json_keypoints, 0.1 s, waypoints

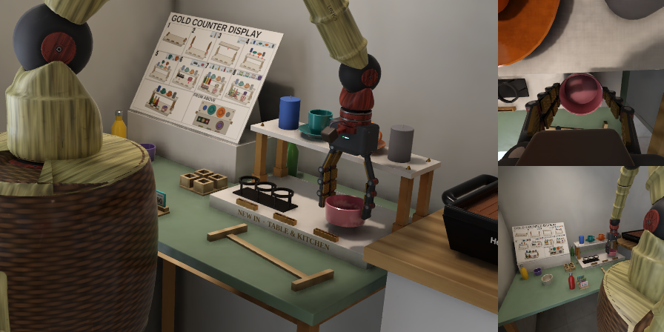R 475 -393 58, 0 0 -100, -27 -96 0, 86. Base. Camera -961 -854 635, 85 41 -32, 45 -89 5
{"arm": {"points": [474.7, -392.7, 177.6, 489.1, -341.5, 57.6, 460.0, -444.0, 57.6]}, "base": [0.0, 0.0, 0.000]}

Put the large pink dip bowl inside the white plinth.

{"arm": {"points": [474.8, -392.4, 177.7, 489.2, -342.9, 57.5, 461.1, -442.9, 57.9]}, "base": [0.1, 0.2, 0.001]}
